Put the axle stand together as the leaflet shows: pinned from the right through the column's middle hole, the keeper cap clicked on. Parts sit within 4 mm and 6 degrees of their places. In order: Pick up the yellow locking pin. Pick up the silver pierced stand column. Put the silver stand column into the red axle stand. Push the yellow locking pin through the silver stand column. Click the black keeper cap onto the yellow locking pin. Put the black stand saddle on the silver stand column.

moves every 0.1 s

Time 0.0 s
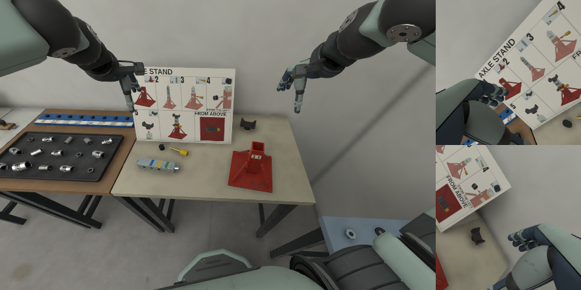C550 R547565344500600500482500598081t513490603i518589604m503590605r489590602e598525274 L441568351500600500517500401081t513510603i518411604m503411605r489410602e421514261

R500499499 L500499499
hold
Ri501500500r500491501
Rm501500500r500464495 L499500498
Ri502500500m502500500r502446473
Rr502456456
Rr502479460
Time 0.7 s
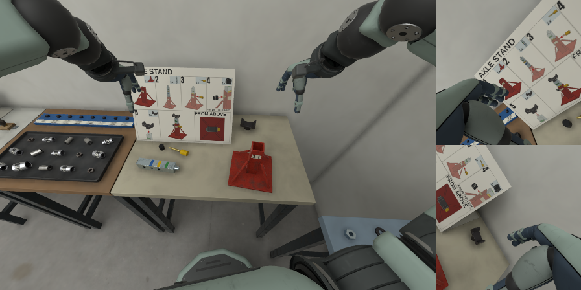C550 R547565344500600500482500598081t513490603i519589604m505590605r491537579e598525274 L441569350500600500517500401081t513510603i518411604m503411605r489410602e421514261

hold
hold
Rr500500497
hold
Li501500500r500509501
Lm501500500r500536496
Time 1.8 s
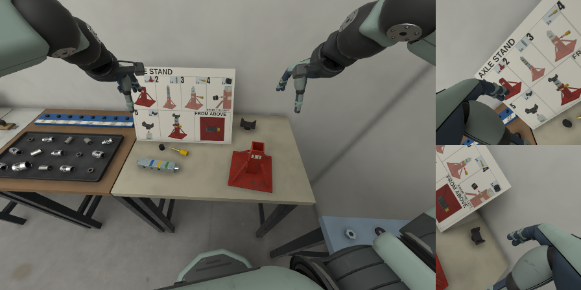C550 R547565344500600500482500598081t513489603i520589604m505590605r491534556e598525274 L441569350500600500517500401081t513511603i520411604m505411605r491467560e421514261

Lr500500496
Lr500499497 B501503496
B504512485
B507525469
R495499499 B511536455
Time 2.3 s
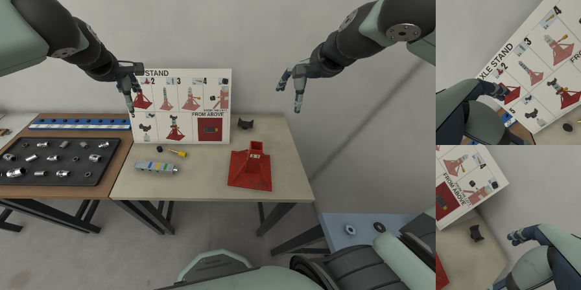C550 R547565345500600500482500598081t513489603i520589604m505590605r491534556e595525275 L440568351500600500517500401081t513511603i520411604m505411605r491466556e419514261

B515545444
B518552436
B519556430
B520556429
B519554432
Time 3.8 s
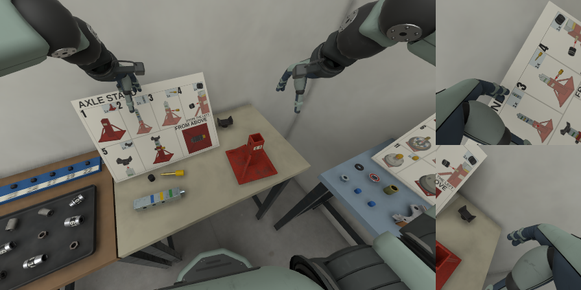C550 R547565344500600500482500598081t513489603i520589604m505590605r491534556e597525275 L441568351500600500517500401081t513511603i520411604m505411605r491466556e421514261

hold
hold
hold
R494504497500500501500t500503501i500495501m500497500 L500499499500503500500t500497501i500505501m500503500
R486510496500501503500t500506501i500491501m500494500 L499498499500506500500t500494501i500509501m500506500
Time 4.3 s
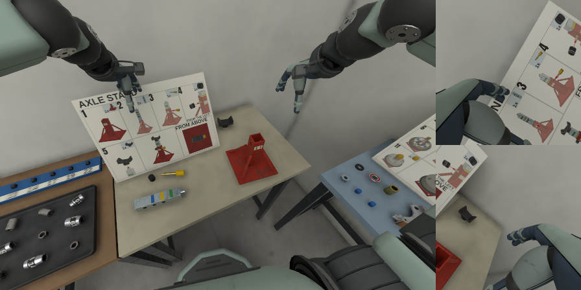C550 R546566344500600500482500598081t513490603i520588605m505589605r491534556e597525275 L441568351500600500515500401081t513510603i520412605m505411605r491466556e421514261

R476518495499501505500t500509501i500489501m500491500 L498497499500511500500t500491501i500511501m500509500
R468524493499502506500t500510501i500489500m500489500 L499495499500515500500t500490500i500511500m500511500
R462528491499502507500t500511500i500489500m500489500 L500494499500517500500t500489500i500504500m500511500
R460530490499502508500t500511500i500490500m500489500 L500494498500518499500t500496500i500504500m500505500
R460530490499502509500t500510500i500496500m500490500 L500494498500519499500t500495500i500502500m500504500
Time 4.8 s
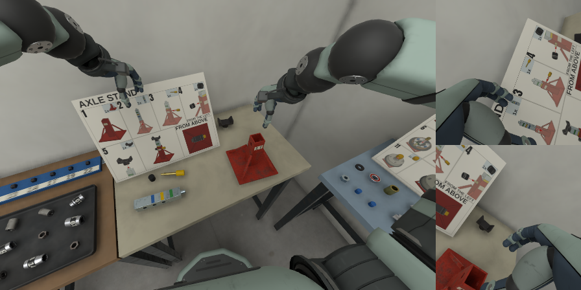C550 R529579341488599498486500599055t513505605i520570606m505574605r491534556e594526281 L441566351500600500488500401059t513496604i520425605m505425605r491466556e416515259

R459530490499502509500t500504500i500496500m500495500 L499494499500519500500t500490500i500505500m500504500r500500499
R459529490499502508500t500504500m500496500 L499494499500519500500t500499500i500501500m500501500r501500500
R458528489500502508500i500498500e475503524 L500494499500519500500t500494500i500503500m500504500
R458528489500502509500t501515498i500493499m500492498r500500498 L500494499500518500500t500503500i500499500m500499500
R458529489499502508500t500501500i501500500m500499500r501500500 L500494499500518499500
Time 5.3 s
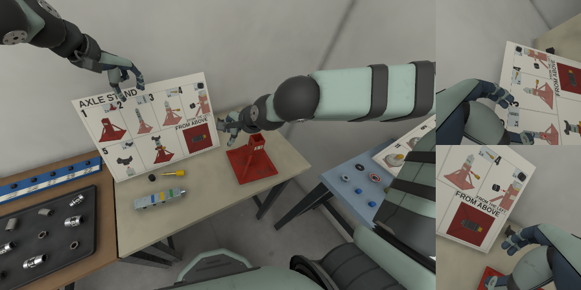C550 R506595335472596497490500599040t513513605i520566605m505566605r491534555e582526293 L441563351500600500454500411050t513491605i520429605m505429605r492466556e413517260

R458529490500501506500i500501500 L500494499500519499500m500499500r499500500
R458529490500501504500r500500501 L500494499500519500500
R459529490 L500494499500518500500
R461531490t500499500 L501494498500518500500
R465532492e453517517 L501494498500519500500
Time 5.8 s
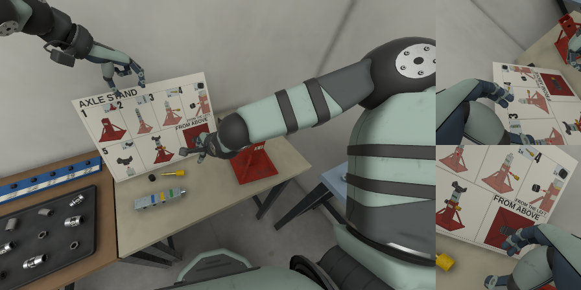C550 R483612330467594497492500600042t513512605i520566605m505566605r492534556e556529303 L441560350500600500426500433053t513494605i520428605m505428605r491466556e414519264

R471532493 L501494499500519500500
R480525495 L502494500500518500500
R489517497 L502494499500518500500
R496508498 L502494498500518500500
L502494498500517500500
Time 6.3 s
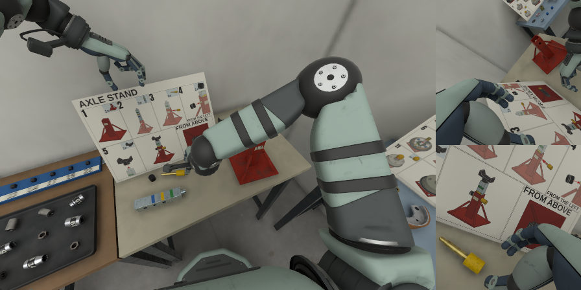C550 R473624328466594497492500600042t513512605i520566605m505566605r492534556e542536307 L441557350500600500407500463054t513494605i520428605m505428605r491466556e417523271

L501496499500512500500
L501498499500508500500
L501498499500504500500
hold
hold
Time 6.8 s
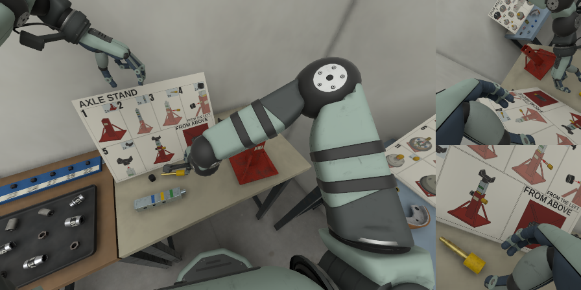C550 R473624328466594497492500600042t513512605i520566605m505566605r492534556e542536307 L441556351500600500403500476054t513494605i520428605m505428605r491466556e419525274

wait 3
R501499499 L502499497
hold
L502499498
R501499499
hold
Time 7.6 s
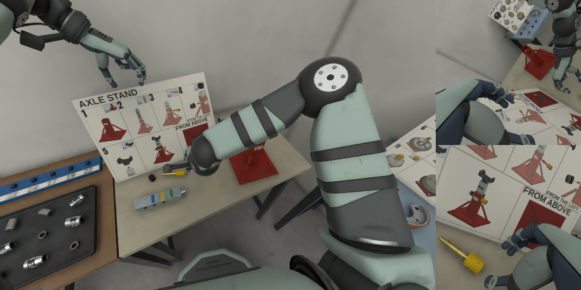C550 R473624328466594497492500600042t513512605i520566605m505566605r492534556e542536307 L441556350500600500403500476054t513494605i520428605m505428605r491466556e419525274

R500500499t500502500i500498500m500498500
R497504498t500505500i500495500m500495500
R493509498t500505500m500495500
R489516498t500505500i500495500m500495500
R486520498t500505500i500495500m500495500
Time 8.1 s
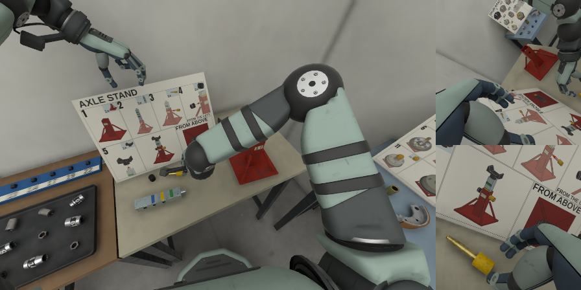C550 R469629327466594497492500600031t513517605i520561605m505561605r492534556e538539308 L441556350500600500403500476054t513494605i520428605m505428605r491466556e419525274

R488520498t500505500i500495500m500495500
R492516498t500505500i500495500m500495500
R496510498t500505500i500495500m500495500
R499506498t500505500i500495500m500495500
Rt500505500i500495500m500495500
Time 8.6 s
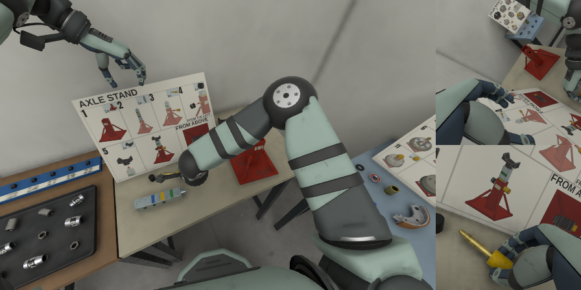C550 R466635327466594497492500600018t513523605i520554606m505554605r492534556e531544309 L441556350500600500403500476054t513494605i520428605m505428605r491466556e419525274

Rt500501500i500499500m500499500
Rt501512496i499495498m500495498r500500499
Rt502522491i498490496m500491495r500500497
Rt503529488i498486495m499487494
Rt501520493i499490497m499491496
Rt501518494r500500498
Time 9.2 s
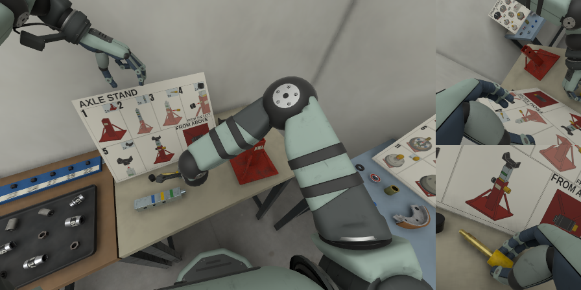C550 R466636327466594497492500600015t513526604i520553605m505553605r492534553e531544309 L441556350500600500403500476054t513494605i520428605m505428605r491466556e419525274

Rt502521492i499489496m500490496r500500498
Rt501518493i499490496m500491496r500500498
Rr500500498
Ri498491497r500500498
hold
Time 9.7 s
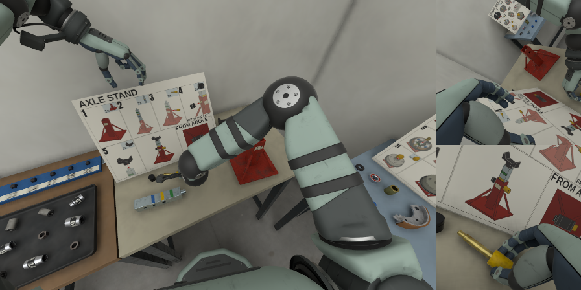C550 R466636327466594497492500600015t513525604i520553605m505553605r492534550e531544309 L441556350500600500403500476054t513494605i520428605m505428605r491466556e419525274

R500498499t502519494r500501498
R501494499 L503503496500503500500
R502486500 L505509492500506500500
R507474500 L508516487500511500500
R512463499r500501499e523479495 L510522482500515500500
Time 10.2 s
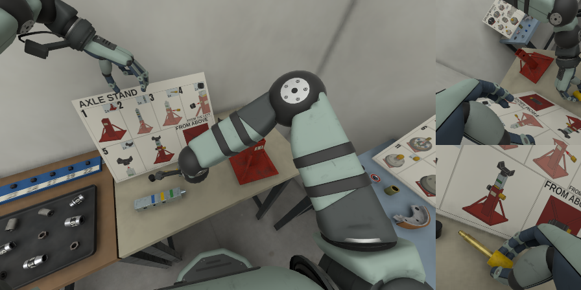C550 R467630327466594497492500600015t513525604i519553605m505553605r492535548e534540308 L443560347500600500401500485054t513494605i520428605m505428605r491466556e417525273

R519457500 L512525480500517500500
R525454501 L512527479500518500500
R530454501 L513528478500519500500
R533456501 L513527478500519500500
R535457501 L513526478500518500500
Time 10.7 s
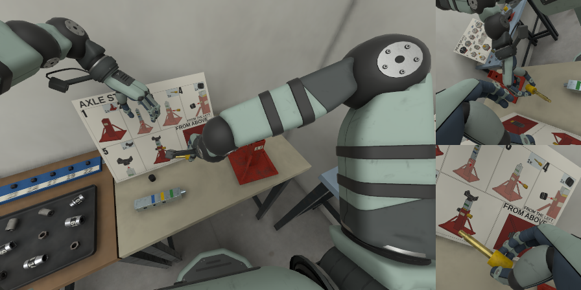C550 R480606328466594497492500600015t513525604i519553605m505553605r492536547e555526301 L449575337500600500402500519054t513494605i520428605m505428605r491466556e414525271

R537458501t503522492i499489497m499490496 L513526478500518500500
R538459502501499500500t502519493i499491497m499492496 L513526478500519500500
R539461502502499500500m500492497e550501480 L513526477500519500500
R541463502503499500500e549505478 L513526477499519500500
R542464503504498500500t502520493i499490497m500491497 L513526477499518500500
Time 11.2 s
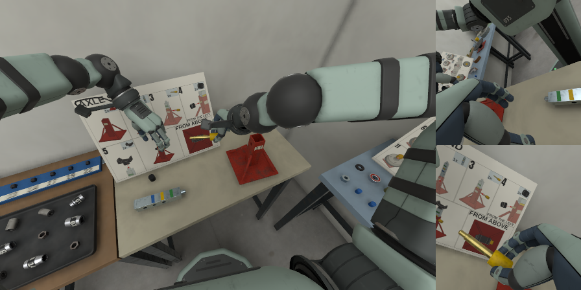C550 R501584330466594500490497599015t513525604i520553605m505553605r492536547e582523289 L455590325500600500415500552054t513494605i520428605m505428605r491466556e417524272

R543467503505497501500t502518493 L513525477500518500500e510499506
R545469503506497501500m499491496 L512525477500518500500e512499506
R547473504507497500500 L512526477500519500500
R548477505507496500500e538532482 L511527478500519500500
R549485506506496501500t502520493e536541487 L510528480500518500500
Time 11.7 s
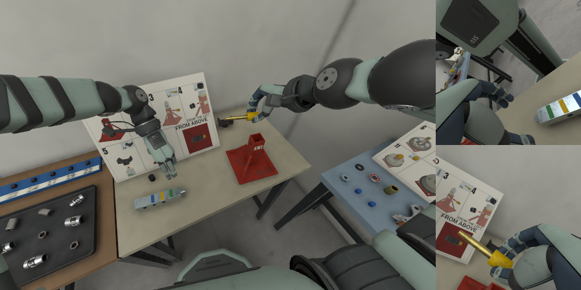C550 R526569333464593509484485598015t513525604i520553605m505553605r492536547e606535276 L462605313500600500438500579054t513494605i520428605m505428605r491466556e425522275

R550493508506497501500t502519494e533544486 L509529482500518500500
R548505509507497501500t502521492i498489496m500490495 L508529486500517500500
R546516509507496501500t503524491i498488496m499489495 L505528489500516499500
R540528509507496501500t503527489i498487495m499488494 L502522493500512499500
R533536510507497501500 L501514496500508500500
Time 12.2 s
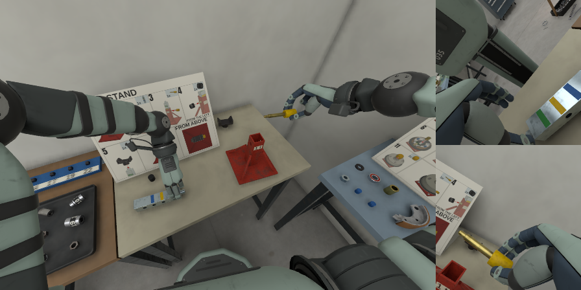C550 R551574338461590518479472594015t513525604i520553605m505552605r492536547e621562266 L466620306500600499464501593054t513494605i520428605m505428605r491466556e438525281

R526543509507497501500t503526489 L500507497501504500500
R522547508507497501500 L499502498
R518548507507496502500e503538473 L499499499500500500500
R514546507506497502500e501528474 L499499499
R510538505505498501500e499521482
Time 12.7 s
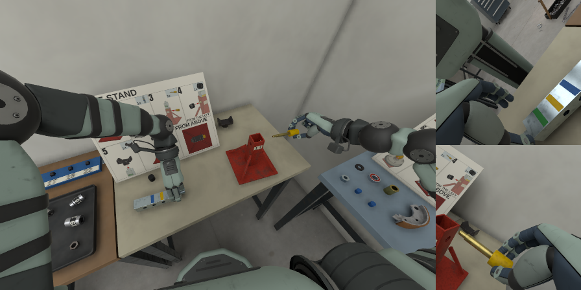C550 R563599343457586526474461588015t513525604i520553605m505552605r492536547e624585253 L466622306500600500468500595054t513494605i520428605m505428605r491466556e440525282

R505526503504498501500
R501513501t503523491i498488496m500490496
R500503500t502518494i499491497m500492497
hold
hold
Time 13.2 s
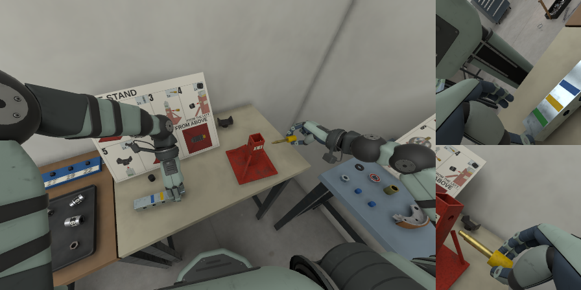C550 R565607345456585528473458587015t513525604i520553605m505553605r492536547e624589250 L466622306500600500468500595054t513494605i520428605m505428605r491466556e440525282

hold
hold
R498498498 L498500499
R497498498
L498500499
hold
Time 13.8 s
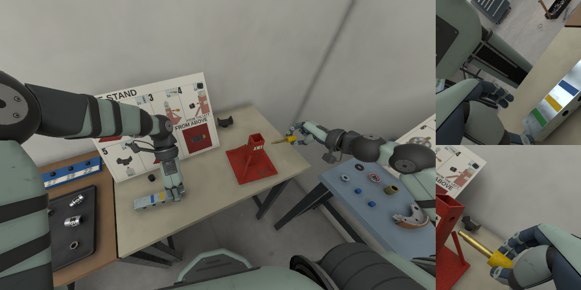C550 R564607345456585528473458587015t513525604i520553605m505553605r492536547e624589250 L465622306500600500468500595054t513494605i520428605m505428605r491466556e440525282

hold
Rr500497501
hold
hold
Rr500498501
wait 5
L497505500t500497500i500503500m500504500
L495511500500501500500t500495500i500504500m500505500
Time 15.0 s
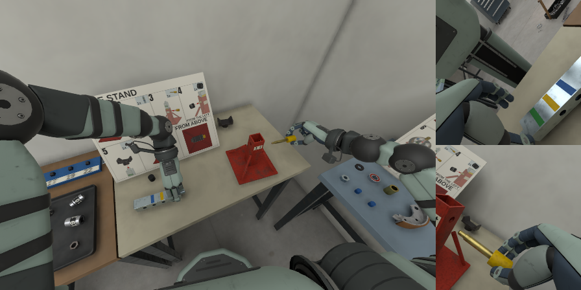C550 R564606345456585528473458587015t513525604i520553605m505553605r492532549e623589250 L465623306500600500468500595051t513493605i520429605m505429605r491466556e440526283

L494517501i500504500m500505500
L494521501t500495500i500505500m500505500
L495521500t500496500i500505500m500505500
L496517499t500496500i500505500m500505500
L498511499501501500500t500496500i500505500m500505500
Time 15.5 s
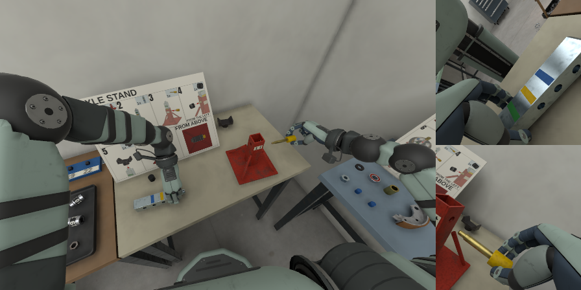C550 R564607345456585528473458587015t513525604i520553605m505553605r492532549e624589250 L462634307500600499468501595037t513486605i520436606m505437605r491466556e441532287

L499506499t500496500i500505500m500505500
Lt500496500i500506500m500505500
Lt500496500i500506500m500499500
Lt500496500i500506500m500498500
Lt500499500i500502500m500501500
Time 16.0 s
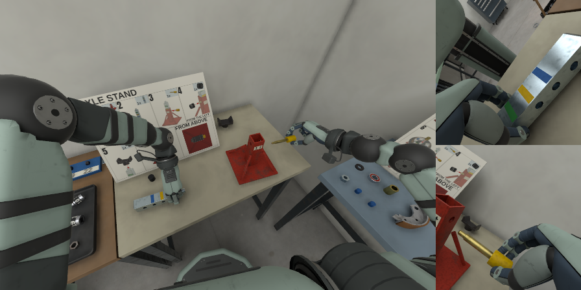C550 R564607345456585528473458587015t513525604i520553605m505553605r492532549e624589250 L462635307500600500469500595029t513482605i520441606m505439606r491466556e442532288

Lt500490498i499506498m500507498r500500499
Lt501481495i499511497m500512497r500500497
Lt502475491i498514495m500513495
hold
Lt502475492i498515496m499512496r500500498
Lt502475492r500500498
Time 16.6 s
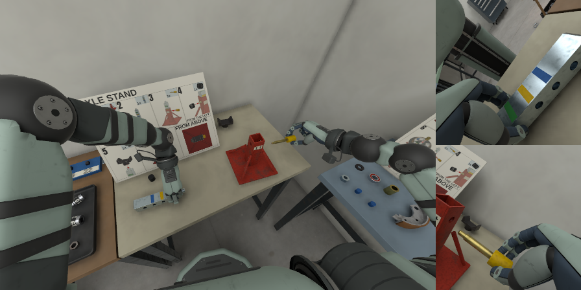C550 R564607345456585528473458587015t513525604i520553605m505553605r492532549e624589250 L462635307500600500469500595025t513480604i519443605m505443605r491466552e442532288

Lr500500498
Lr500500498
L500499500
L500493500r500499498
L500485499500500501500
L498474498499500502500
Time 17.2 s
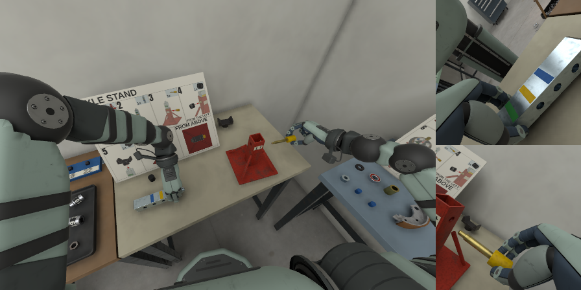C550 R564607344456585528473458587015t513525604i520553605m505553605r492532549e624589250 L463632307499600500469500595025t513481604i519443606m505443605r491465549e442531286

L496465497499500503500t502474491r500499498
L491461496499500503500
L486461494499500503500
L479464492499500504500
L475468491499500504500
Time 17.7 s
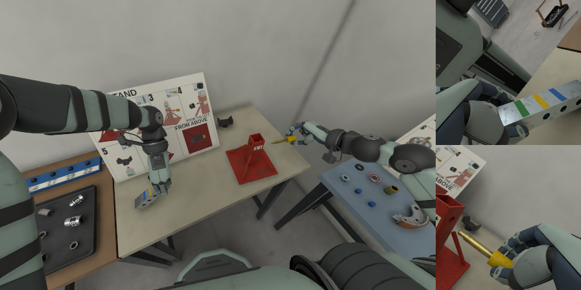C550 R564606345456585528473458587015t513525604i520553605m505553605r492532549e624589250 L456613305494600498469500595025t513481604i519443606m505443605r491464547e441519276

L477469492498500503500
L482471494499500502500
L489476496
L495483497
L499491498499500501500
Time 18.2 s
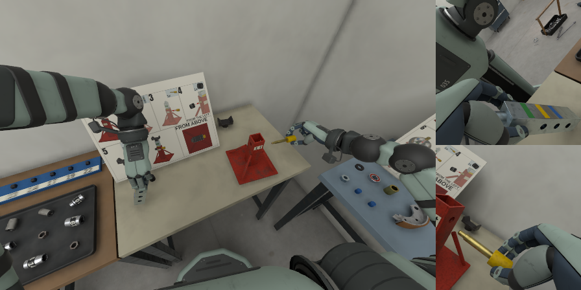C550 R564606345456585528473458587015t513525604i520553605m505553605r492532549e624589250 L448600303491600497469500595025t512481604i519443606m505443605r491464547e439513268

L500496499
hold
L499499499
L499498499500499500500t504471490i499515495m500512496
R499498500 L502494502501497500500t504469488i499516494m500513495
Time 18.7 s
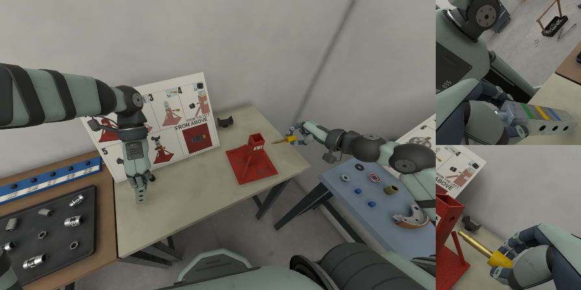C550 R564607345456585528473458587015t513525604i520553605m505553605r492532549e624589250 L448599303490599496469501595025t512481604i519443606m505443605r491464547e439513268

R499497501 L505489507501494499500
R500496502 L511483514501490497500m499514494
R500496502 L516478520502487496500
L520477525502484496500
L524478528502483496500
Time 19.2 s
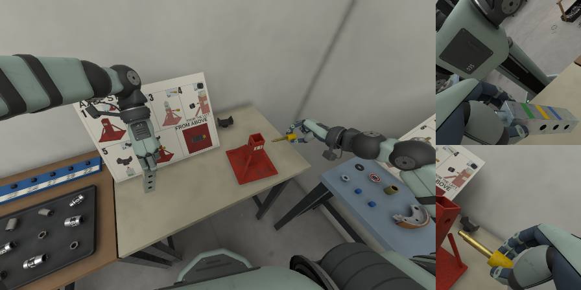C550 R565605346456585528473458587015t513525604i520553605m505553605r492532549e624588252 L456590312496600497450500587025t512481604i520444605m505443605r491464547e428517270

L526480529503482496500
L528481528503482496500
L529482527503482496500
L530483526504483496500
L531484524505483496500
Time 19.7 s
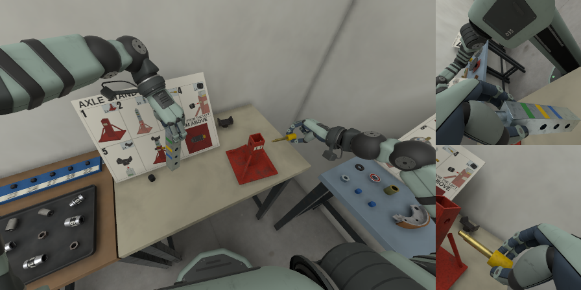C550 R565605346456585528473458587015t513525604i520553605m505553605r492532549e624588251 L472580328503600502424501565025t512481604i520444605m505443605r491464547e425525277

L533483523505482496500
L534483521505483497500
L536483519505483497500
L537483516505482497500
L538483514505482498500
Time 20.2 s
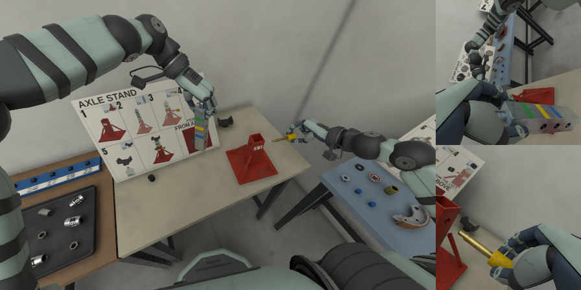C550 R565606346456585528473458587015t513525604i520553605m505553605r492532549e624588251 L489572339507599511408502540025t512481604i520444605m505443605r491464547e431526281

L539482511505483498500t505469488m500513495r500499500
L540482507506483498500e521497501
L541483504506482499500
L541483501506482499500
L542484498506483499500
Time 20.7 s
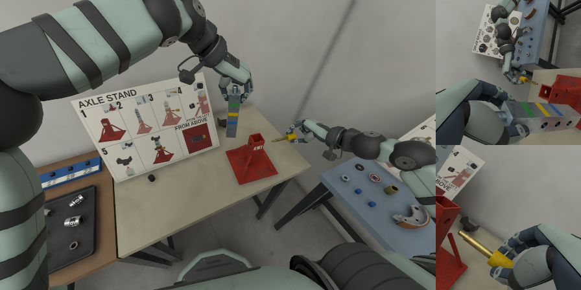C550 R564605346456585528473458587015t513525604i520553605m505553605r492532549e624588251 L514563345504597523400503504025t514481604i520443605m505443605r491463547e443523280

L542487495506483500500
L538495493505483500500
L532502493505485500500
L521506494504489500500i497517494
L511507495503493500500
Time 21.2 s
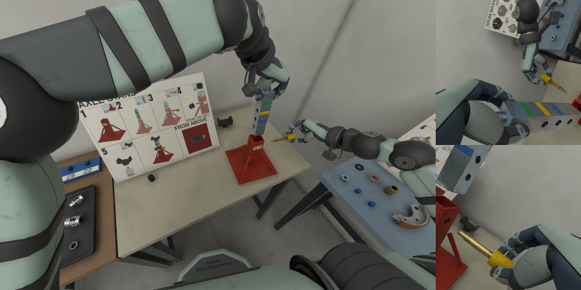C550 R564605346456585528473458587015t513525604i520553605m505553605r492532549e623588252 L532562343496595531403503476025t514481604i520443605m505444605r491463547e457520276

L503504497502496500500
hold
L499498498
hold
hold
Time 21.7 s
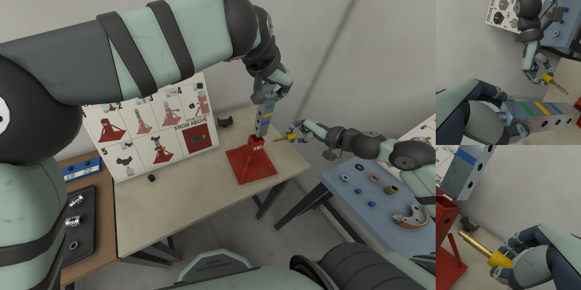C550 R564605346456585528473458587015t513525604i520553605m505553605r492532549e623588252 L534564343494594533404503473025t514481604i519443605m505444605r491463547e458520275

hold
L499498498t501469488
hold
hold
Lr500503501
Lt503469488
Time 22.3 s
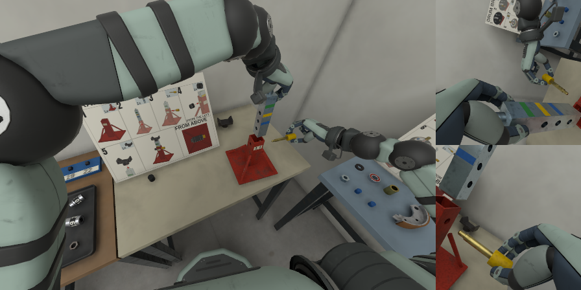C550 R564605346456585528473458587015t513525604i520553605m505553605r492532549e623588252 L534564343494594533404503473025t513481604i519443605m505444605r491464547e458520275

Lr500503501
Lr500503502
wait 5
R496500500 L498499496
R494500501 L498501495501501500500
R490501502501500499500 L497504495501503500500
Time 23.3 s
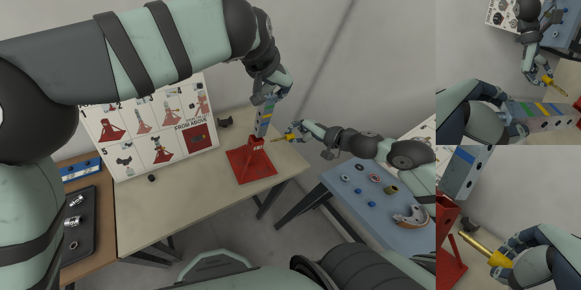C550 R563606346456585528473458587015t513525604i520553605m505553605r492532549e623587252 L533564342494594533404504474025t513481604i519443605m505444605r491469550e457520275

R487502503 L497507494501503501500
R487502503500500499500 L497509495501502501500
R488501501 L499511497
R490500498 L499516498
R493500497 L499520498
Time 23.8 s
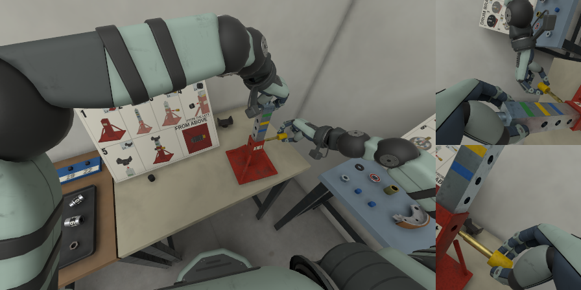C550 R557607348457586528473458587015t513525604i520553605m505553605r492532549e624583256 L533571341495594534403503477025t513481604i519443605m505444605r491469550e455521277

L499523498
R498498498 L499526497
L499526497
L499523498e499511511
L500517498
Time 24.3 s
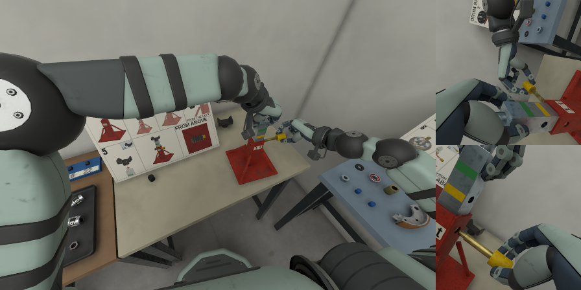C550 R556607347457586528473458586015t513525604i520553605m505553605r492532549e624583256 L533584341495594534403503477025t513481604i519443605m505444605r491469550e454525281

L500510498
L499504498
hold
hold
R498499499 L499498498
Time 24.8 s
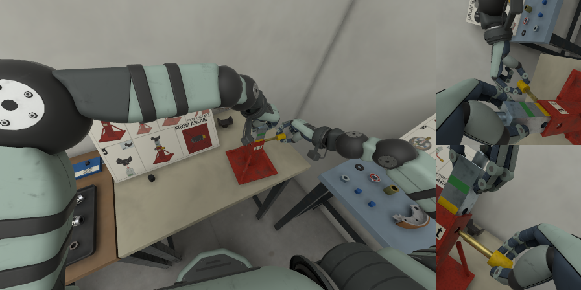C550 R556607347457586528473458586015t513525604i520553605m505553605r492532549e624583256 L533589341495594534403503477025t513481604i519443605m505444605r491469550e454526282

R497499498
R494499497
R492499497500499500500
R490499496
R489499495
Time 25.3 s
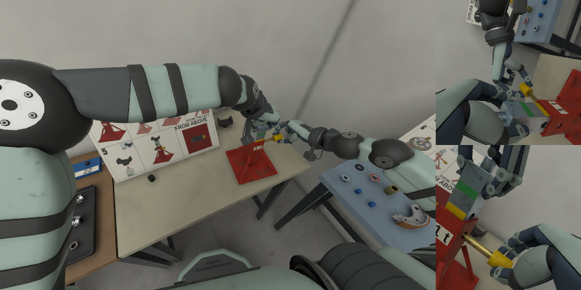C550 R553607346456586528472458586015t513525604i520553605m505553605r492532549e623582257 L533589341495594534403503477025t513481604i519443605m505444605r491469550e454526282

R490499495
R493499497
R496499498
R498498498
hold
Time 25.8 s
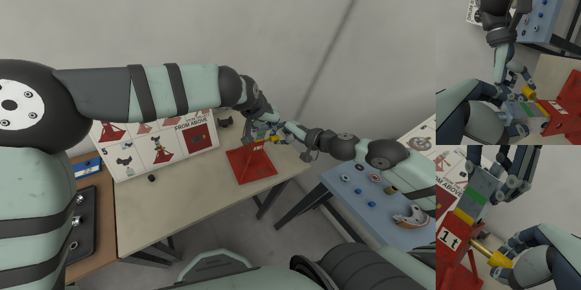C550 R550607346456586527472458586015t513525604i520553605m505553605r492532549e623581258 L533589341495594534403503477025t513481604i519443605m505444605r491469550e454526282

hold
R497499498
R494499497
R489499496
R486499495
